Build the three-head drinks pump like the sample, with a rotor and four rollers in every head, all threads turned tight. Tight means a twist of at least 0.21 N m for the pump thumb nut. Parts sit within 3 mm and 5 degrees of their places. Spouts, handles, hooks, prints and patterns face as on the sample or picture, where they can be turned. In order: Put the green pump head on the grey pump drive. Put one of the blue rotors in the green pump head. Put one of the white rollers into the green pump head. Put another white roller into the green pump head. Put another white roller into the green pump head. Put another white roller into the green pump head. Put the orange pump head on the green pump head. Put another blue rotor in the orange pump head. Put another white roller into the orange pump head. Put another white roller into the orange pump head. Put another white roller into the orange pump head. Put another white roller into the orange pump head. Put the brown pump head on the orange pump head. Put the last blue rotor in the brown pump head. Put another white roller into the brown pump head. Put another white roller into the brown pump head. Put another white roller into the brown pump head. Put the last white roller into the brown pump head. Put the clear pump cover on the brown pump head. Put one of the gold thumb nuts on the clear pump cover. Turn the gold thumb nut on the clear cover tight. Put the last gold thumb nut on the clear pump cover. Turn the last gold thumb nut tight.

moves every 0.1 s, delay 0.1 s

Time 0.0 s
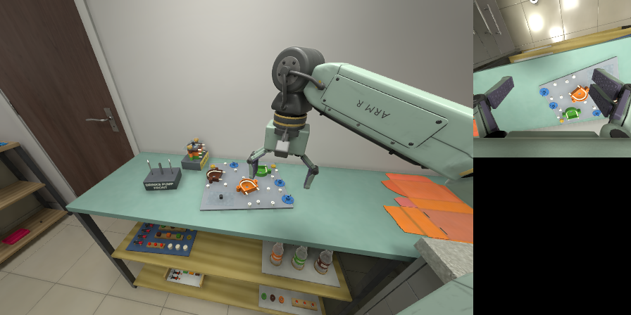C531 R528565329500600500407500537120e582536264

hold
B504500503
B516501512
B531502523
B545504533
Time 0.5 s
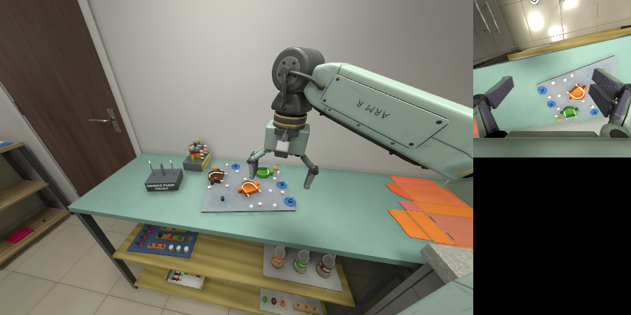C531 R528564329500600500407500537120e582536262

B553505540
B558506544
B557505542
B552504538
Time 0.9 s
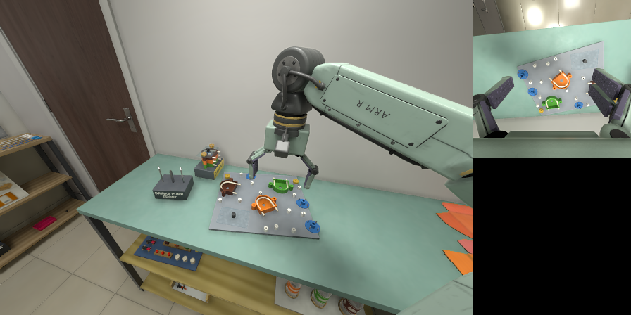C531 R528565329500600500407500537120e582536259

B543504533
B530503523
B514501511
hold
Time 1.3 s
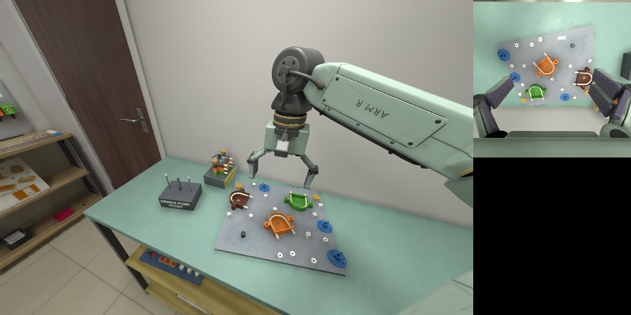C531 R528565329500600499407500537120e582536262

hold
hold
hold
hold
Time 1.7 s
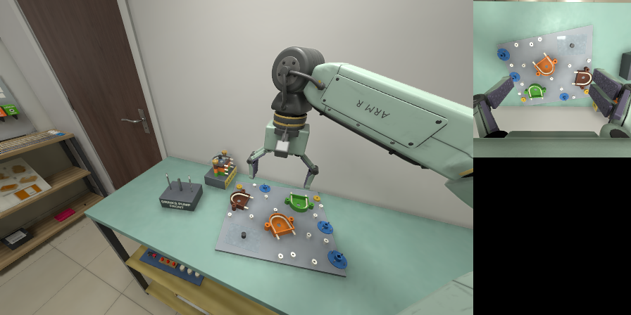C531 R528565329500600500407500537120e582536264

hold
R510511509500510500500
R520523519500521500466
R526529524500528500500e508515505
R527531526501530500500e509518507
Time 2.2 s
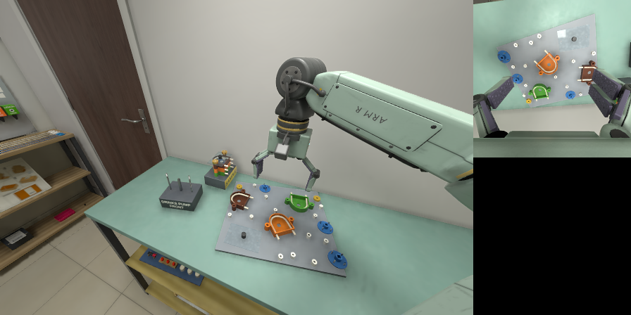C531 R532570333500600500414500551120e582537263

R529534528501531500500
R529534527501531500500
R529534526501531500500e505514508
R528534526501531499500e507522512
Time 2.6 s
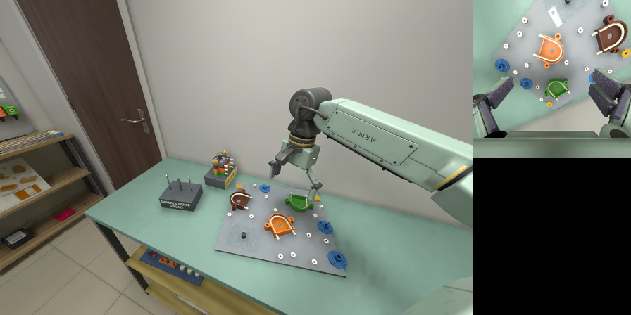C531 R544584344500600500446500584119e585543266

R528536527500532499500
R527536527500532500500
R526535525501531500500
R525536523501530499500
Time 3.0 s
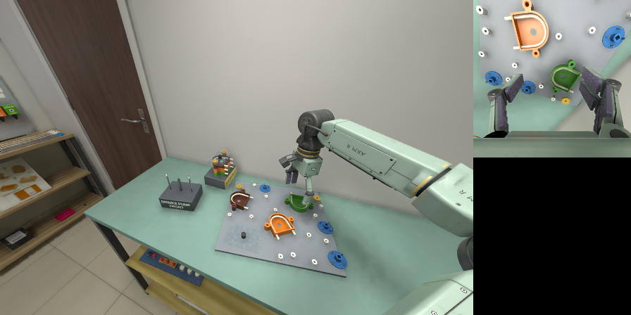C531 R556599356500600499489501599090e587550272

R519531518501524499500
R512525513501519500500
R505514506501510500500
R502505502
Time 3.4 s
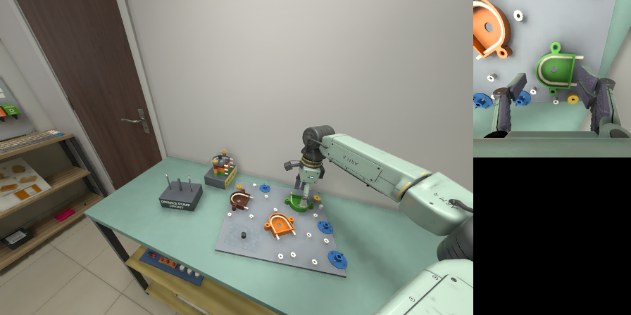C531 R564612363499600499526501596086e587555276

hold
hold
R499505500
R499511499
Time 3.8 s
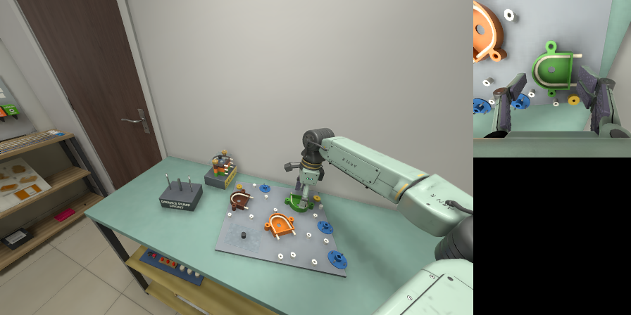C531 R565614364500600500529500596086e587556276

R499515499500499500500
R500515500500499500481
R500509500
R500504500
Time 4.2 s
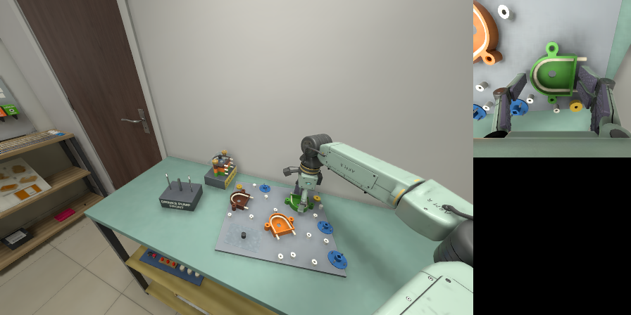C531 R565619364500600500528500596086e588558276

hold
hold
hold
hold
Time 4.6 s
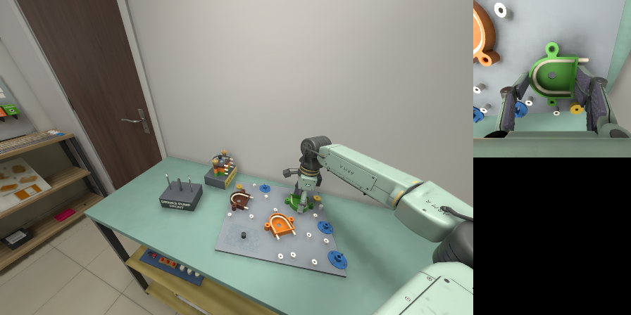C531 R565620364500600500528500596073e588559276

R498490500500503500490
R494480500500507500500
R481474501501517500500
R467473503500527500500e491487510
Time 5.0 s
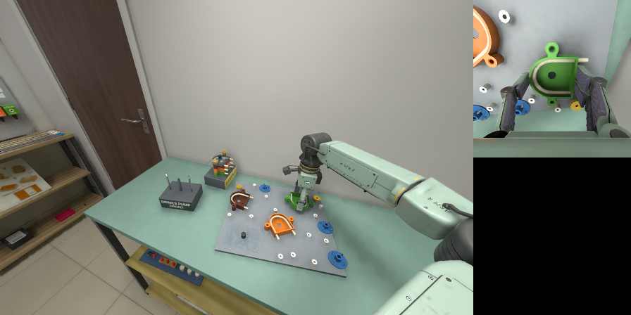C531 R564616364500600500533500595073e587556276

R457475503500532500500e489490516
R452478503500534500500e489495519
R452480503500535500500e487496521
R451481504500536501500e484491522
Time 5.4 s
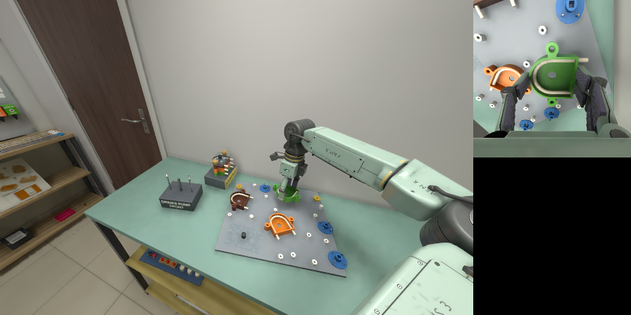C531 R547606365501600501570499571073e583552282

R451482503500535501500e483494523
R450483503500535501500e481492523
R450484504500535500500e479493524
R449484504500535500500e476493526
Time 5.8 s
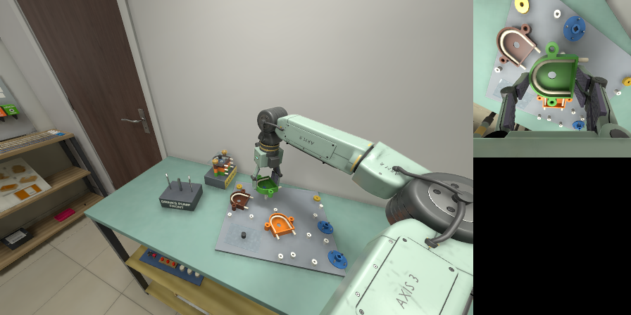C531 R525598366500600500597500526073e575548292

R450485503500535501500e476497526
R450486503500536501500e474498526
R450487503500535500500e470493523
R448487504500535500500e467495524
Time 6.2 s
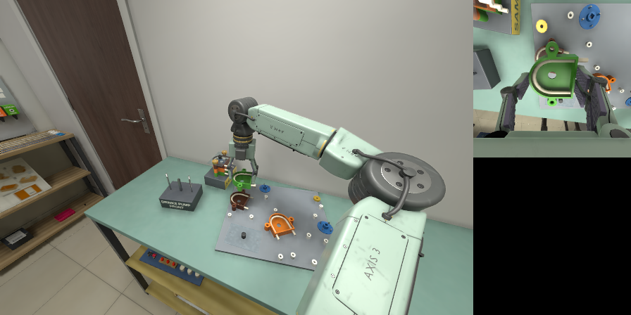C531 R504591368500600500597500474073e565546303

R448487504501536500500e465493522
R449488504501536501500e465496522
R448489503500535501500e463498521
R449491503500535501500e460494517
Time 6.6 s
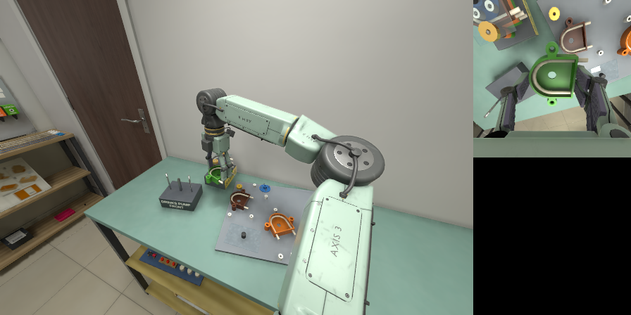C531 R481585369500600500570500428073e549543313

R449492504500535500500e458496516
R448493504501535500500e456501517
R448498503501535500500e456501514
R454503503501531500500
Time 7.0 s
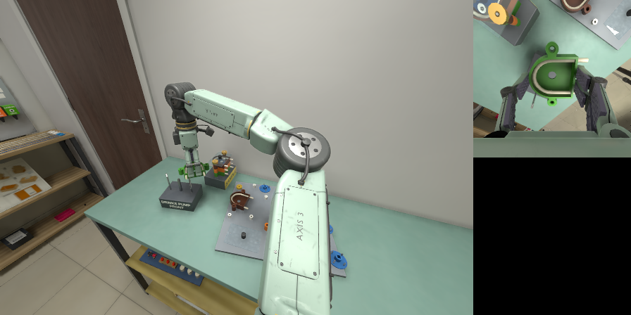C531 R458582371500600500525500403073e530543321

R467507502501525501500
R482510501500516501500
R493508501500508501500
hold
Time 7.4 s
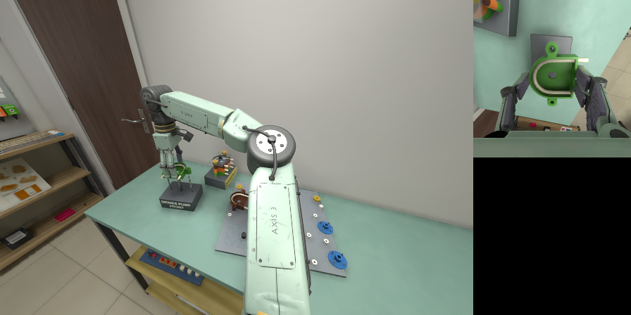C531 R444585372500600500488500401073e518543324

hold
R500499500500500500500
R500500500
R500503503500501500500
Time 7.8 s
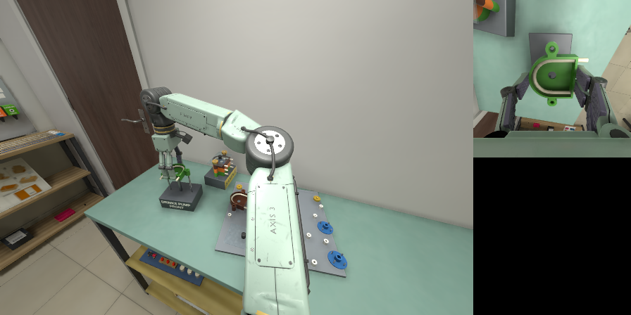C531 R443586372500600500485500401073e518543324

R501507505500503500500
R501509504
R500512502
R500523500
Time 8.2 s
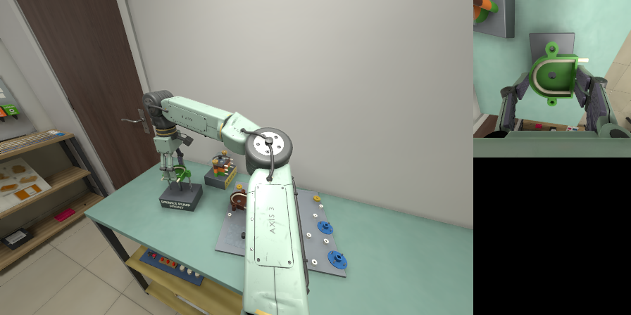C531 R443589373500600500483500402073e517544324

R501535501
R501540501
R502537501
R502527501
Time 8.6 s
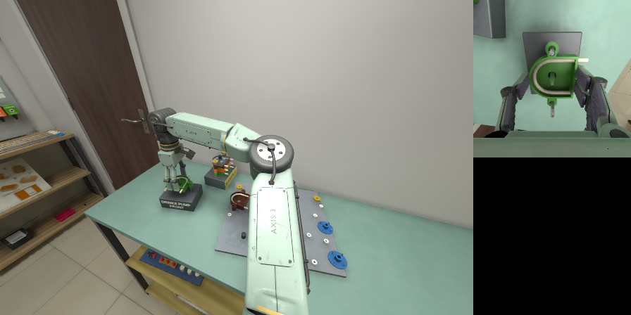C531 R443603373500600500483500401073e520549326

R501514502
R501505501
hold
hold
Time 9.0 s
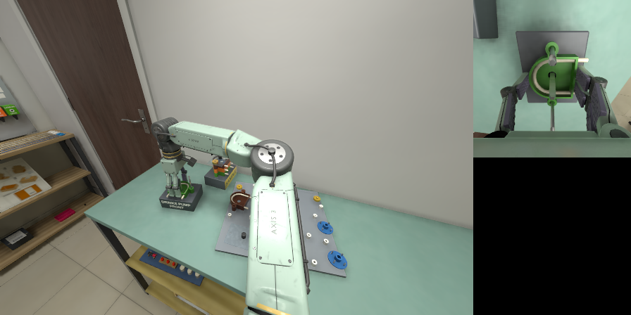C531 R443609373500600500483500401073e521552328

R501500501500501500510
R501500502500501500509
R501500501500500500500
hold
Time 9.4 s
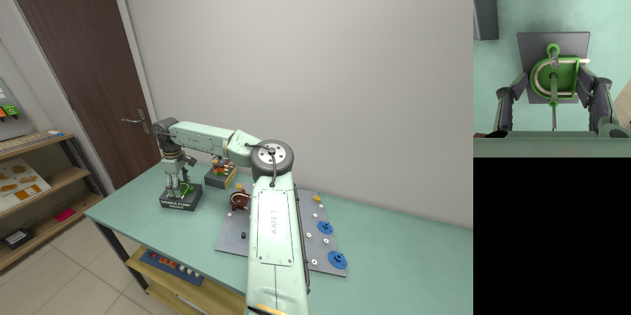C531 R444609374500600500483500402082e521552328

R500489500
R500470500
R501457500500501500500
R503455500
